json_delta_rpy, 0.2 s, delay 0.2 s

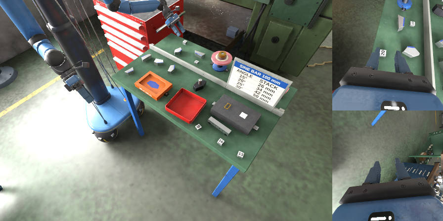R 563 -258 194, 66 0 -75, 72 -29 63, 42. L 461 550 88, 74 3 -67, 4 -100 0, 42. Base. Camera 1216 -400 848, -42 40 -82, 75 66 -6

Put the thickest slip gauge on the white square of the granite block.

{"right": {"position": {"x": 0.1, "y": 3.4, "z": -2.2}, "rotation": {"roll": 16.8, "pitch": 1.2, "yaw": -13.2}}, "left": {"position": {"x": 0.1, "y": 0.3, "z": -0.1}, "rotation": {"roll": -0.2, "pitch": 0.0, "yaw": 0.5}}}
